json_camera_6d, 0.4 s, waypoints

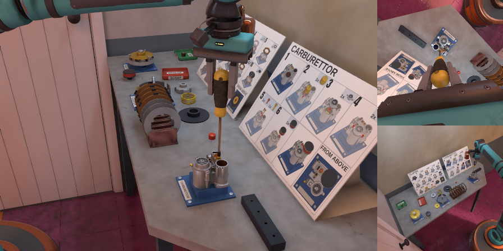R 69 -75 771, 1 86 50, -92 -19 34, 33. Camera 581, 0 -87 -50
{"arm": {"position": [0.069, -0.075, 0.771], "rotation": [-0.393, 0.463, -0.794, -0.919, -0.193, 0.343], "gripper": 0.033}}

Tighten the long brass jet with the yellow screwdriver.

{"arm": {"position": [0.070, -0.073, 0.771], "rotation": [-0.989, 0.075, -0.124, -0.145, -0.495, 0.857], "gripper": 0.023}}
